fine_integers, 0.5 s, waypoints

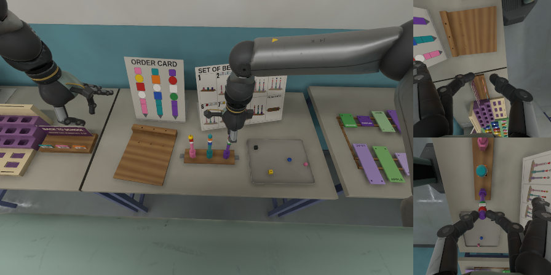R 480 -71 197, -2 0 -100, 100 8 -2, 11, tips 0 -15 145, 23 91 138, 0 14 147, -23 93 137. L 446 377 334, 0 -1 -100, -95 30 0, 27, tips 0 23 144, 23 -100 131, 0 -22 146, -23 -102 129. Base. Head 2 59. Camera 124 4 763, 52 2 -86, 4 -100 0
48014,-7138,19728,-21216,-23003,235,1118,0,-1487,14480,2303,9118,13789,0,1401,14676,-2303,9295,13722,44640,37726,33354,18590,-25281,121,2710,0,2310,14433,2303,-10017,13138,0,-2171,14630,-2303,-10240,12913,0,0,0,351,10233

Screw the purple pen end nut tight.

48028,-7098,19675,-18125,-25457,219,1462,0,-1591,14480,2303,9207,13756,0,1600,14703,-2303,9381,13682,44650,37703,33361,18594,-25287,109,2730,0,2322,14428,2303,-10260,12902,0,-2173,14633,-2303,-10246,12906,1,7,5,344,10229
